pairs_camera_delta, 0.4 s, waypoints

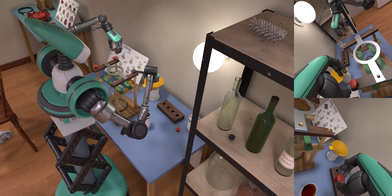R 21 -72 1584, 0 75 66, 13 -66 74, 17, tips 16 31 124, 25 61 125, 6 63 125, -10 43 56, -22 42 51. L -219 -324 1729, -1 75 66, -80 -41 45, 36, tips 15 -21 124, 24 -72 125, 7 -73 125, -10 -40 66, -21 -40 59. Base. Camera 2045, 1 -75 -66

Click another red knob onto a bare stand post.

R: position x=-44 y=-91 z=-10 rotation rx=+0.0 ry=-0.2 rz=+0.1 grip=-15 thumb thumb_x=+2 thumb_y=+21 thumb_z=-7 index index_x=-2 index_y=-12 index_z=-4 middle middle_x=-1 middle_y=-11 middle_z=-4 ring ring_x=+0 ring_y=+0 ring_z=+0 little little_x=+0 little_y=+0 little_z=+0 | L: position x=+0 y=+0 z=+0 grip=-1 thumb thumb_x=+0 thumb_y=+1 thumb_z=+0 index index_x=+0 index_y=+1 index_z=+0 middle middle_x=+0 middle_y=+0 middle_z=+0 ring ring_x=+0 ring_y=+0 ring_z=+0 little little_x=+0 little_y=+0 little_z=+0 | base forward=+0 left=+0 turn_left=+0.0
